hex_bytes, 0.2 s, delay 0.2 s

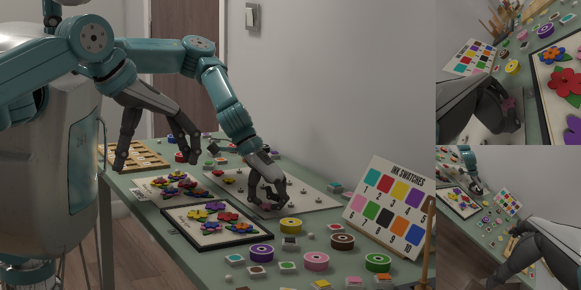R -98 301 993, 0 100 0, 91 0 41, 96, tips 15 -12 123, 21 106 124, 4 106 125. L 116 555 1436, 0 100 0, -81 0 59, 14, tips 17 -25 106, 18 -65 108, 6 -43 71. Base. Camera 564, 0 27 96, 100 0 0

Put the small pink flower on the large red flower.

80080080080080080000080080080080080080080080080083081673E800800800E1B8008008008008008008017FF7F1800800800
